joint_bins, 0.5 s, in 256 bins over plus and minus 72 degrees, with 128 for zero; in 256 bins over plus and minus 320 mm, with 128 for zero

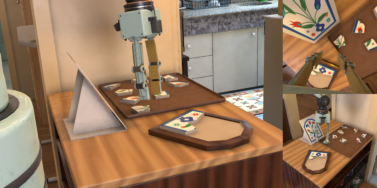R joints -55 52 102 -10 32 110, 489 602 98, 3 -13 -99, 71 70 -7, 69. Torso joints 180. Camera 151 -516 439, 26 92 -29, 95 -29 -7

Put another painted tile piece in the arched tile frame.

127 130 126 140 120 182 99 128
